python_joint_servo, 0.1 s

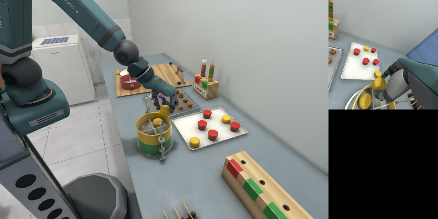R joints 51 17 121 7 10, 394 -384 1015, 7 8 -99, 50 -86 -4, 21, tips 15 22 124, 15 72 126, 6 44 69. Torso joints 665. Base. Camera 38 -767 1382, 55 60 -58, 73 -69 -2
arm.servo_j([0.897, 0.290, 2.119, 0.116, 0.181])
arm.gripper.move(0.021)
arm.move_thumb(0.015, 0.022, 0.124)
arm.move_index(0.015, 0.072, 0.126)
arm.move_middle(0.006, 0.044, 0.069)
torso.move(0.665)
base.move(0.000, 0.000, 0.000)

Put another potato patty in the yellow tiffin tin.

arm.servo_j([0.982, 0.220, 2.217, 0.094, 0.173])
arm.gripper.move(0.006)
arm.move_thumb(0.015, 0.025, 0.123)
arm.move_index(0.015, 0.068, 0.124)
